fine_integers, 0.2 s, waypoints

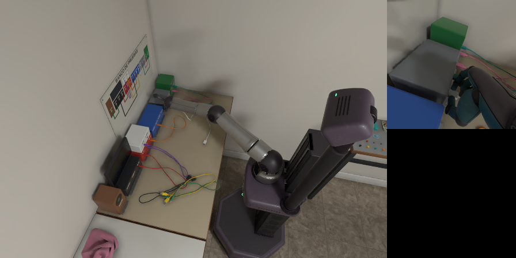R 740 -435 33, 36 -5 -93, -6 -100 3, 4, tips 16 34 106, 18 62 109, 6 45 63, -10 43 56, -22 42 51. Base. Camera 281 649 1220, 15 -61 -78, -97 -23 0
73995,-43452,3301,30500,-848,5623,369,1569,3449,10584,1772,6177,10883,631,4458,6293,-1023,4275,5620,-2165,4174,5068,0,0,0

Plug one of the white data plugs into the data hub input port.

74038,-43394,3254,30589,-200,5599,465,1462,3250,10581,1771,6431,10882,629,4460,6284,-1047,4304,5688,-2120,4178,5055,25,-3,7
